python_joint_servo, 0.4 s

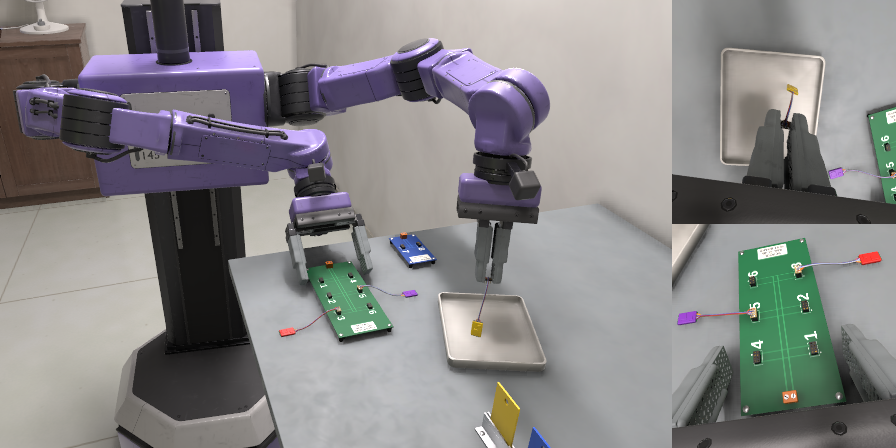R joints 103 -22 76 76 26 96 71, 486 233 21, 77 8 -63, 11 -99 0, 94. L joints 119 43 58 55 87 97 -44, 655 401 108, 22 -8 -97, -35 -94 0, 9. Torso joints 562. Camera 1236 74 519, -86 18 -48, 20 98 1
right.servo_j([1.801, -0.384, 1.332, 1.331, 0.449, 1.667, 1.248])
right.gripper.move(0.094)
left.servo_j([2.085, 0.755, 1.021, 0.953, 1.512, 1.697, -0.772])
left.gripper.move(0.009)
torso.move(0.562)

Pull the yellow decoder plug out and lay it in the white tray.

right.servo_j([1.783, -0.386, 1.331, 1.281, 0.452, 1.634, 1.226])
left.servo_j([2.052, 0.730, 1.028, 0.861, 1.522, 1.679, -0.745])
left.gripper.move(0.000)
